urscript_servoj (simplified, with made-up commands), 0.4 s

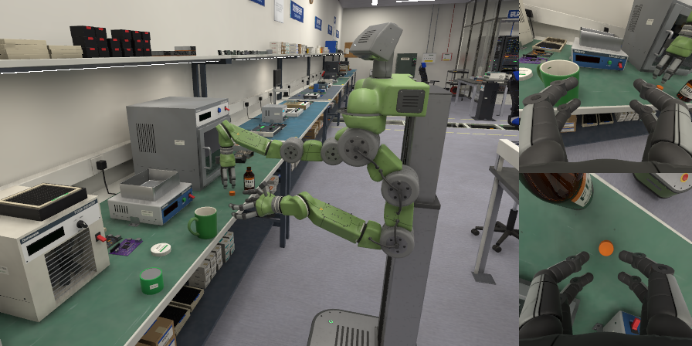R joints -3 38 38 34 124 142 7, 655 -173 878, 0 -1 -100, -50 86 0, 41, tips 18 -30 146, 18 27 146, -18 27 146, -18 -28 146. L joints -5 -48 32 124 27 -34 91, 486 124 926, 95 -24 -18, -21 -96 17, 80, tips 18 48 146, 18 -48 147, -18 -48 147, -18 48 147. Torso joints 611. Camera 69 1233 1451, 28 -90 -33, -96 -29 -1
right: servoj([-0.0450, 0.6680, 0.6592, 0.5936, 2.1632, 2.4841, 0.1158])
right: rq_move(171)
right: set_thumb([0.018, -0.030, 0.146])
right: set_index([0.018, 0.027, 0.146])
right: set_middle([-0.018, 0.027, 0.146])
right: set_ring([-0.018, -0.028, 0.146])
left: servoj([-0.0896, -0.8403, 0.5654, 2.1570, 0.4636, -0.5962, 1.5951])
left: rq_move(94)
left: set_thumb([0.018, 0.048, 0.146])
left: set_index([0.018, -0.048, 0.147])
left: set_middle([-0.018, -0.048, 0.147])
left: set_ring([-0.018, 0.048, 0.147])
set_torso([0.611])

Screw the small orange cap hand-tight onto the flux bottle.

right: servoj([-0.0450, 0.6700, 0.6309, 0.6362, 2.1407, 2.5184, 0.0926])
right: rq_move(165)
right: set_thumb([0.018, -0.030, 0.147])
right: set_index([0.018, 0.030, 0.147])
right: set_middle([-0.018, 0.030, 0.147])
right: set_ring([-0.018, -0.030, 0.146])
left: servoj([-0.2662, -0.7049, 0.4627, 2.0314, 0.8055, -0.3782, 1.1277])
left: rq_move(93)
left: set_index([0.018, -0.048, 0.146])
left: set_middle([-0.018, -0.048, 0.146])
left: set_ring([-0.018, 0.048, 0.146])
set_torso([0.610])
